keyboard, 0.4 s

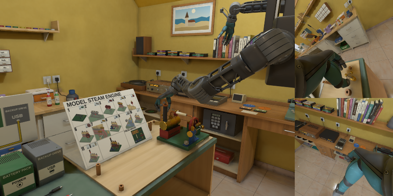R 535 -57 1550, -49 87 -1, 59 34 73, 96, tips 15 -12 123, 21 106 124, 4 106 125, -13 107 122. L 108 399 1307, -3 100 -9, 97 0 -24, 37, tips 15 -21 124, 24 -73 126, 6 -73 125, -10 -40 66. Base. Camera 503, 0 24 97, 100 -1 0

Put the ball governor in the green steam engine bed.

L> f19 s1 k1 x1
